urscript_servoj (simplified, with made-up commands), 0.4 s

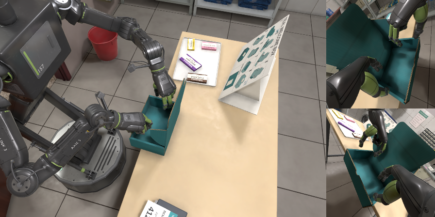R joints 42 37 -51 117 38 -69 27, 478 -80 909, 12 7 -99, 82 55 14, 43, tips 15 18 124, 23 76 126, 6 76 125, -10 40 66, -21 39 59. L joints 51 29 -48 98 52 -76 8, 525 77 915, -3 2 -100, -74 67 3, 60, tips 15 -9 125, 24 -85 126, 6 -84 126, -10 -41 66, -22 -40 59. Torso joints 428. Base. Camera 706 -499 1759, -16 53 -83, 96 29 0
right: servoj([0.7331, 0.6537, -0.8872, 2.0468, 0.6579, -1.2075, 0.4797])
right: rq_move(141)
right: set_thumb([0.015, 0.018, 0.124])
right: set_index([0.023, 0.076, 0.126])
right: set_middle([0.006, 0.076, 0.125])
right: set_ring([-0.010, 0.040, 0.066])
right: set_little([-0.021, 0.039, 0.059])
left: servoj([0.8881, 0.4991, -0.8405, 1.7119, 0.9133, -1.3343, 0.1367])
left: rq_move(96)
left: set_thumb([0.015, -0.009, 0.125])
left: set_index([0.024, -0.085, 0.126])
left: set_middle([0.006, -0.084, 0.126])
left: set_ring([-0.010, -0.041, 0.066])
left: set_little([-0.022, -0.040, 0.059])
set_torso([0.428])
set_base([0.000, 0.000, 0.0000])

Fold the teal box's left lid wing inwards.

right: servoj([0.8572, 0.4440, -0.9689, 1.7072, 0.7170, -1.2493, 0.3586])
right: set_thumb([0.015, 0.017, 0.124])
left: servoj([0.8652, 0.6949, -0.7168, 1.6954, 1.1105, -1.2971, -0.0756])
left: rq_move(139)
left: set_thumb([0.015, -0.017, 0.125])
left: set_index([0.024, -0.076, 0.125])
left: set_middle([0.006, -0.075, 0.125])
left: set_ring([-0.010, -0.040, 0.066])
left: set_little([-0.021, -0.039, 0.059])
set_base([0.000, 0.000, -0.0003])
